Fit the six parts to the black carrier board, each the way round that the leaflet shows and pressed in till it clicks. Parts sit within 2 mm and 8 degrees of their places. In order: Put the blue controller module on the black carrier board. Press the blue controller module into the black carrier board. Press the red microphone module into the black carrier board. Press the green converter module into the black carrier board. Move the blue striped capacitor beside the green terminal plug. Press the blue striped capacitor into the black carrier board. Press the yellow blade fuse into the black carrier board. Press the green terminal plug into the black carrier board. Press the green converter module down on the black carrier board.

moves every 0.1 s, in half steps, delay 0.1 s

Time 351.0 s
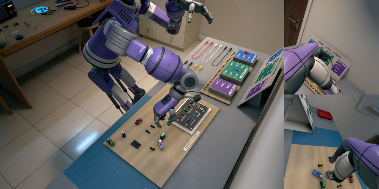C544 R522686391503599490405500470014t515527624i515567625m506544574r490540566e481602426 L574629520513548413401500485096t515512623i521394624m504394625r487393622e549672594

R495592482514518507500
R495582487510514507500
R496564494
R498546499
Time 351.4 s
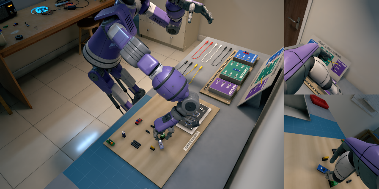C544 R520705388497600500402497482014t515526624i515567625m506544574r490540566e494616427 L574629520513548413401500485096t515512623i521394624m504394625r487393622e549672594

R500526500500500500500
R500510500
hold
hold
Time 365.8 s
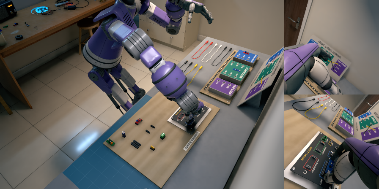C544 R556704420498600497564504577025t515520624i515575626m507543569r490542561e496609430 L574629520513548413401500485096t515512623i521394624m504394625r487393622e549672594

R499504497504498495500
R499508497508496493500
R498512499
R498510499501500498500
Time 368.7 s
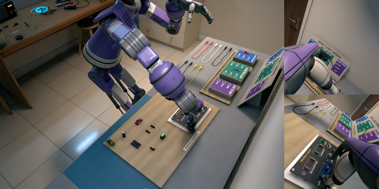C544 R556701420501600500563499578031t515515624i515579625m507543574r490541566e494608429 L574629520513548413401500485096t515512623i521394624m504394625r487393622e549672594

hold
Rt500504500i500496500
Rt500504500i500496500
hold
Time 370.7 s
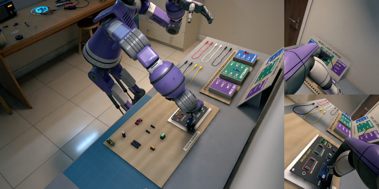C544 R556701420501600500563499578000t515540625i517556625m507543574r490541566e494608429 L574629520513548413401500485096t515512623i521394624m504394625r487393622e549672594

R504504502496500503500t500503500i500496500
R509510504491498509500t500503499i500498499
R509512504489498510500t500508497i501493497m500500498r500500499
R505512503t500507498i501495498m500500497r500500497
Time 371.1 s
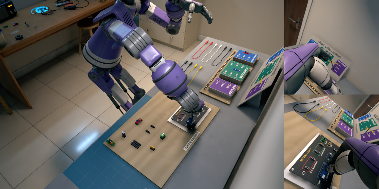C544 R557702421497600496562505578000t515542625i516554626m507543574r490541566e496608430 L574629520513548413401500485096t515512623i521394624m504394625r487393622e549672594

R500510500m500500497
R498508499t501505499m500500497r500500497
R500506500m500500497r500500497
R500506500i501496499r500501498
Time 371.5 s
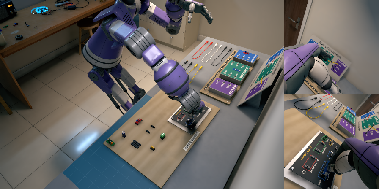C544 R557704420496600494562507578000t515543625i516554625m507543570r490541562e498608431 L574629520513548413401500485096t515512623i521394624m504394625r487393622e549672594

R499508497t501509497i501492497m500501498r500501498
R499512497i501491497m500500497r500501498
R497514496502500501500m500500497r500501497
R498518495m500500497
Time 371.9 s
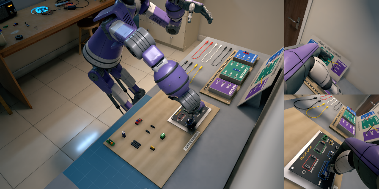C544 R557704420496600495562506578000t515543625i516553625m507544567r490542560e498609431 L574629521513548413401500485096t515512623i521394624m504394625r487393622e549672594

R498524495m500500497r500501497
R496528494m500501498
R496530494m500501498
R494534493
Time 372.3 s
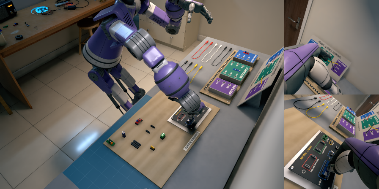C544 R557705420497600495562506578000t515543625i516553625m507544564r490543556e499610431 L574629521513548413401500485096t515512623i521394624m504394625r487393622e549672594

R493534492t501510496
R494538490
R494540490
R492542489
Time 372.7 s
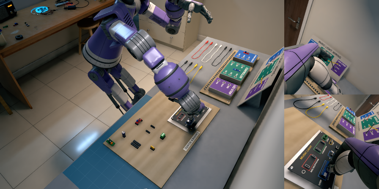C544 R558706420497600496562505578000t515541625i517551625m507545563r490543556e499611431 L574629521513548413401500485096t515512623i521394624m504394625r487393622e549672594

R494538490
R494532493
R494526495
R495520496
R495514497
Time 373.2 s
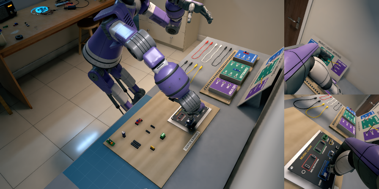C544 R558706421497600496562505578000t515541625i517551625m507545563r490543556e499611431 L574629521513548413401500485096t515512623i521394624m504394625r487393622e549672594

R496506498
R496504498
hold
hold
R500504500
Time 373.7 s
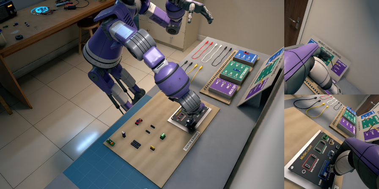C544 R557706420496600495562506578000t515541624i517552625m507545563r490543556e499610431 L574629521513548413401500485096t515512623i521394624m504394625r487393622e549672594

R506502501500500496500
R516500503499502488500
R530496503498504481500
R540490503498506477500t500506499i500497499m500500501e491500496
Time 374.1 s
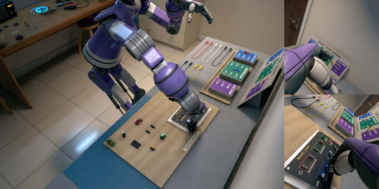C544 R560705421502600495563503578000t515542624i517552625m507545563r490543556e498610430 L574629520513548413401500485096t515512623i521394624m504394625r487393622e549672594

R548484501497510470500t500505498i500498499m500499503r500499502e489498495
R557478496495514464500i501498499r500499503e484500492
R561472489491518463500m500499503r500499503e478502490
R560466484488522464500m500500502e478500490
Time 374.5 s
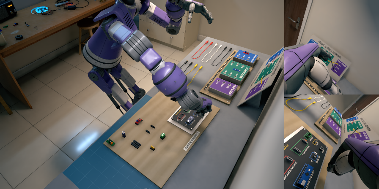C544 R572701420524597490568491572000t515542624i517554625m507544566r490542558e495610429 L574629521513548413401500485096t515512623i521394624m504394625r487393622e549672594

R555464477485526466500m500500502r500500501e476498491
R541466469482532472500r500500501e470500488
R526474464482534483500e467506487
R507480461479532492500e463510485
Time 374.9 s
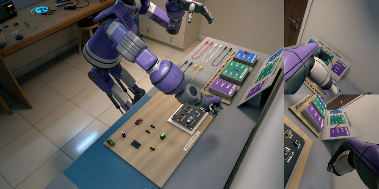C544 R583694414540587473579482558000t515543624i517554625m507544568r490542560e491610427 L574629521513548413401500485096t515512623i521394624m504394625r487393622e549672594

R484496464475528506500t500504499e460512486
R460510468474520519500e460514486
R440522472470510530500e460518486
R428526475470498537500e456522486
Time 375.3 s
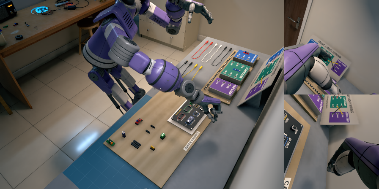C544 R577693406528583451589497545000t515542624i517554625m507544568r490542560e483612424 L574629521513548413401500485096t515512623i521394624m504394625r487393622e549672594

R414530482472488545500e451528486
R406528489476480551500e453530487
R403520499480472552500t500503498i500497499e454524489
R398514505485464555500e454522494
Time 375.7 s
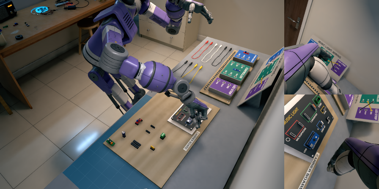C544 R558699402507577437579535551000t515542624i517554625m507544568r490542560e473618421 L574629520513548413401500485096t515512623i521394624m504394625r487393622e549672594

R399506512492458554500e453522498
R397500518500452553500e450522499
R399492523506448549500t501504499e451520501
R404486526510444544500e454516505
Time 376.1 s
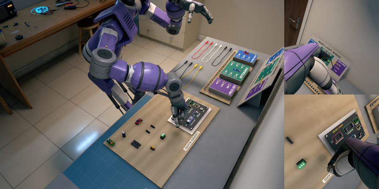C544 R536700405499575434540560569000t515542623i517554625m507544568r490542560e462623420 L574629520513548413401500485096t515512623i521394624m504394625r487393622e550672594

R407480529515442543500e456516504
R411476529519442540500
R417474527522442533500
R422472525524444529500e463512504
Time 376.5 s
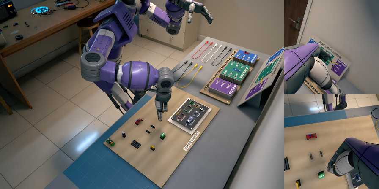C544 R516695412503583444489556582000t515542624i517554625m507544568r490542560e451627421 L574629520513548413401499485096t515512623i521394624m504394625r487393622e549672594

R430474522524448524500e469506505
R437472521524452520500e471504504
R441474521523456517500e473504505
R448476517522462515500e475502506
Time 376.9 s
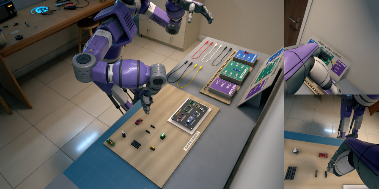C544 R502689418508592462451536579000t515542624i517554625m507544568r490542560e443629423 L574629520513548413401500485096t515512623i521394624m504394625r487393622e549672595

R457478515519468511500
R468482512515474509500
R473486510512478508500
R482490505509486504500t500503499
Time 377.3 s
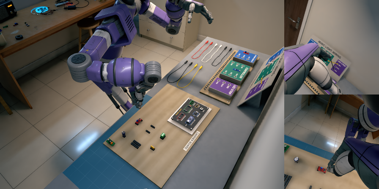C544 R493685422508597477431522569000t515542624i517554625m507544568r490542560e438630424 L574629520513548413401500485096t515512623i521394624m504394625r487393622e549672594

R490494502
R497498501502498501500
hold
hold
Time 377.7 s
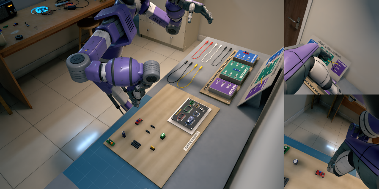C544 R491684422507598481427519566000t515542624i517554625m507544568r490542560e437631425 L574629520513548413401500485096t515512623i521394624m504394625r487393622e549672594

hold
R501502498503502504500i501498499
R501510498506502507500t500499500i500501500m500500502r500499502
R502540496509500513500t500492500i499507500m500500505r500499504
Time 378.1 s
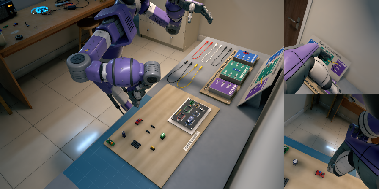C544 R491684422506598482428516567000t515542624i517554625m507544568r490542560e437631424 L574629521513548413401500485096t515512623i521394624m504394625r487393622e549672594

R504570497514500518500t500488500i498510500m500500506r500499505
R504582497515502520500r500499504
R502576496514502518500
R501558498510502511500r500500501
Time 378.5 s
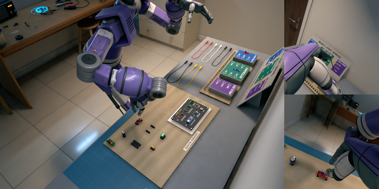C544 R491699422492599492427500568007t515531624i515563625m507544574r490540565e447629422 L574629520513548413401500485096t515512623i521394624m504394625r487393622e549672594

R500540500506500507500
R500520500t500500501
R500506500
hold
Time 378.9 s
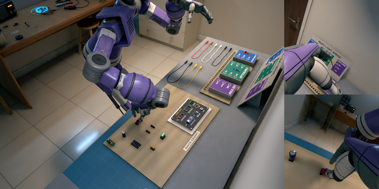C544 R491706422488599496427494568009t515530624i515564625m507544574r490540566e455628421 L574629520513548413401500485096t515512623i521394624m504394625r487393622e549672594

Rt500501500
R500502500
R500506500
R501512503501500498500
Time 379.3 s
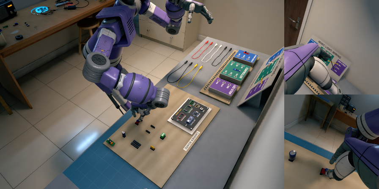C544 R491707422488599495427494568008t515531624i515564625m507544574r490540566e454628421 L574629520513548413401500485096t515512623i521394624m504394625r487393622e549672594

R501518503
R499520502
R500516500
R500512500
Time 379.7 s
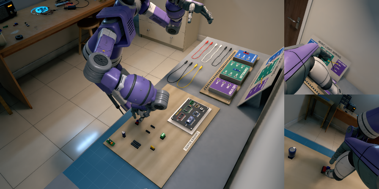C544 R491710422489599496427495568008t515531624i515564625m507544574r490540566e456628420 L574629520513548413401500485096t515512623i521394624m504394625r487393622e549672594

hold
R500502500
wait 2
Ri500497501
hold
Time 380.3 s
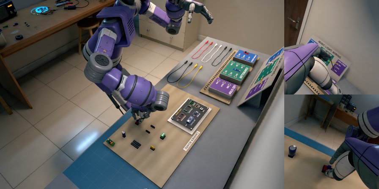C544 R491711422489599496427495568008t515531624i515564625m507544574r490540566e457628420 L574629520513548413401500485096t515512623i521394624m504394625r487393622e549672594

Ri500496500
Ri501494500
Ri501494500
Ri501494500
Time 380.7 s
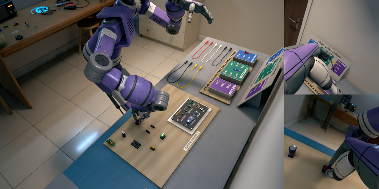C544 R491711422489599496427495568006t515531624i516559626m507544574r490540566e457628420 L574629520513548413401500485096t515512623i521394624m504394625r487393622e549672594

Ri501495499
Rt501505499i501495498m500500499r500500499
Rt501508498i501494497m500500497r500500497
Ri501494497
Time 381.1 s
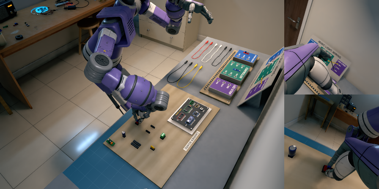C544 R491711422489599496427495568002t515532624i517553625m507544574r490540566e457628420 L574629520513548413401500485096t515512623i521394624m504394625r487393622e549672594

R500492500i501494498m500500497r500500497
R500478500t500506498i501494498m500500497r500500497e492492498
R506472501500510500500t501507498i501493498m500500497
R516476503498524499500t501508498i501492497m500500497r500500497
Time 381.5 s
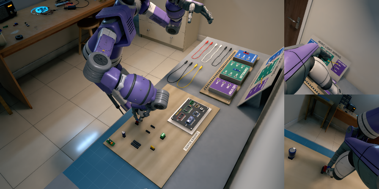C544 R491708422489599496428495569000t515535623i517551624m507544570r490540562e455628420 L574629520513548413401500485096t515512623i521394624m504394625r487393622e549672594

R523484502495538497500t501509498i501491497m500500497r500501497
R528492502492546494500m500500497
R530496503491550491500t501510497m500500497r500501498
R530496503489550490500i502491497m500500497r500501498
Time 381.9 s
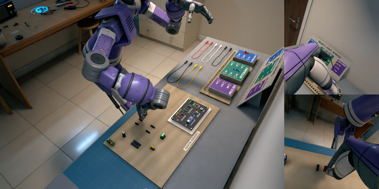C544 R496705423490599495451500587000t515535624i517551625m507544566r490541558e454627421 L574629520513548413401500485096t515512623i521394624m504394625r487393622e549672595

R530496503488550488500
R529496505489550486500
R529496505490550484500t502511497i501490496m500501499r500501499e457520511
R529496505491550481500e452526513
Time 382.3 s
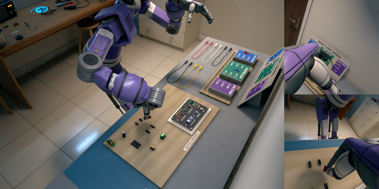C544 R503704424496599488487511599000t515535624i518551625m507544564r490542557e447629422 L574629520513548413401500485096t515512623i521394624m504394625r487393622e549672595

R529496505493548481500e453526515 L500500500
R529496505494548480500e455524516
R531496504495548478500
R528498502499546479500
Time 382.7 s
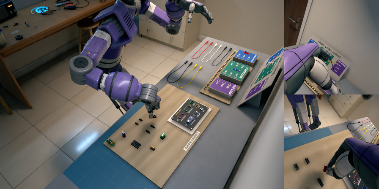C544 R510704424505598483525515596000t515535624i517551625m507545563r490543556e438634425 L574629520513548413401500485096t515512623i521394624m504394625r487393622e549672594

R530496503501548478500
R529498505503548479500
R530496503505546480500
R530496503507546481500
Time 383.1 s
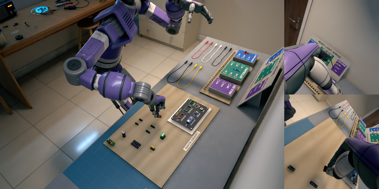C544 R517703425513597481558508581000t515535624i517551625m507545563r490543556e430639428 L574629520513548413401500485096t515512623i521394624m504394625r487393622e549672594

R530496503510546483500e479508512
R530496503512546484500e482502509
R530498501514546484500
R530498501516548485500
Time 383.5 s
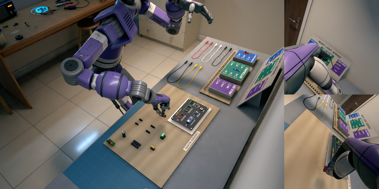C544 R523702425519597483582494556000t515535624i517551625m507545563r490543556e426641431 L574629520513548413401500485096t515512623i521394624m504394625r487393622e549672594

R530496501519548489500
R530496503519548491500
R531496504519548491500
R531496504520550494500
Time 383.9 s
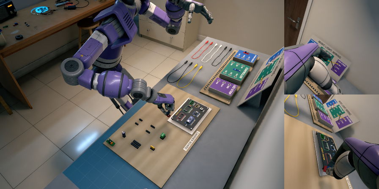C544 R530701426521597488596482523000t515535624i517551625m507545563r490543556e425641431 L574629520513548413401500485096t515512623i521394624m504394625r487393622e549672594

R532496502522550495500
R531496499521550497500
R530496501521552499500
R532496502518552500500
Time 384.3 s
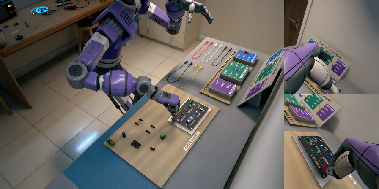C544 R537701427521598496596479484000t515535624i517551625m507545563r490543556e429646431 L574629520513548413401500485096t515512623i521394624m504394625r487393622e549672594

R532496502515552501500
R532496502514550502500
R529496500512546503500
R524496500508540502500
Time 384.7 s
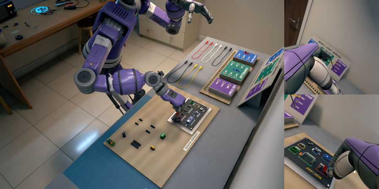C544 R543700427519598500583484447000t515535624i517551625m507545563r490543556e437653430 L574629520513548413401500485096t515512623i521394624m504394625r487393622e549672594

R517504501504530500500
R512516503500518500500
R505518503500508500500
hold
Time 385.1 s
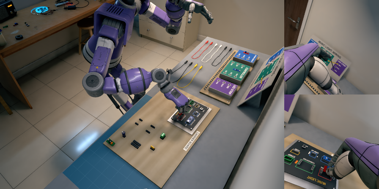C544 R547702428518598498572486432000t515535624i517551625m507545563r490543556e445659429 L574629520513548413401500485096t515512623i521394624m504394625r487393622e549672594

hold
hold
R504500495507502510500
R506500492515506520500
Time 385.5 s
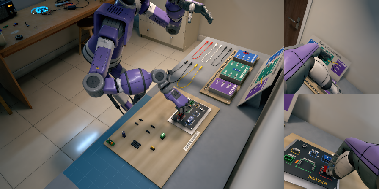C544 R547703428517598499572487432000t515535624i517551625m507545563r490543556e445660430 L574629520513548413401500485096t515512623i521394624m504394625r487393622e549672594

R508502493519508525500
R507502494518508524500
R504504497512504517500
R503506499506502510500
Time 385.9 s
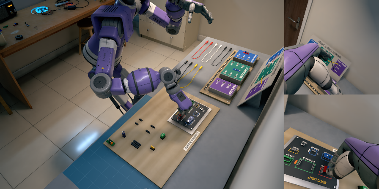C544 R548703426501599511568507427000t515535624i517551625m507545563r490543556e454659428 L574629520513548413401500485096t515512623i521394624m504394625r487393622e549672594

R500508500
R500510500
R500512500
R499514502
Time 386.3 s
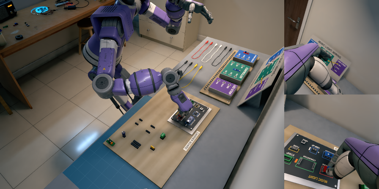C544 R548705426498599513568511427000t515535624i517550625m507545563r490543556e456661429 L574629520513548413401500485096t515512623i521394624m504394625r487393622e549672594

R497516501
R496520503
R496524503
R496528505
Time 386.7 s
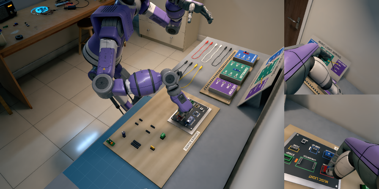C544 R548706427499599513568510427000t515535624i517550625m507545563r490543556e456661429 L574629521513548413401500485096t515512623i521394624m504394625r487393622e549672594

R494532504
R494534504
R494536504
R493540506
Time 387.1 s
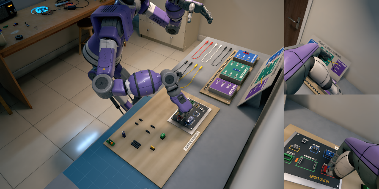C544 R548707427500599512568509427000t515535624i517550625m507545563r490543556e456662429 L574629521513548413401500485096t515512623i521394624m504394625r487393622e549672594

R491542505
hold
R494536504
R496530503
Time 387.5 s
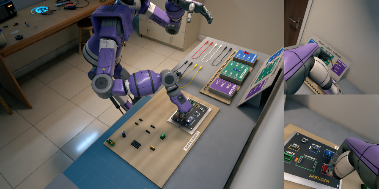C544 R548707427500599512568509427000t515536624i517551625m507545563r490543556e456662429 L574629521513548413401500485096t515512623i521394624m504394625r487393622e549672594

R496524503
R497520501
R497514501
R497510501
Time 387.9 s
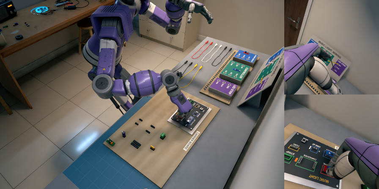C544 R548707426499599513568510427000t515535624i517550625m507545563r490543556e456662429 L574629521513548413401500485096t515512623i521394624m504394625r487393622e549672594

R500504500
R500500500
R500500500
R500500500
Rt500509497i501492497
